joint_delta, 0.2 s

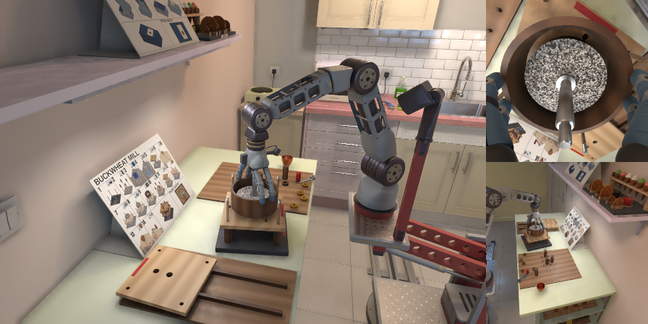R joints -38 23 88 0 69 -94, 754 352 183, 0 0 -100, -66 75 0, 126, tips 18 -82 142, 18 82 141, -18 82 141, -18 -82 142. Torso joints 338. Base. Camera 554 1312 746, 22 -88 -43, -97 -25 1

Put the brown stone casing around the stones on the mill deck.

R501500502500497499500t499517506i500473508m500474508r501526508 B500500500
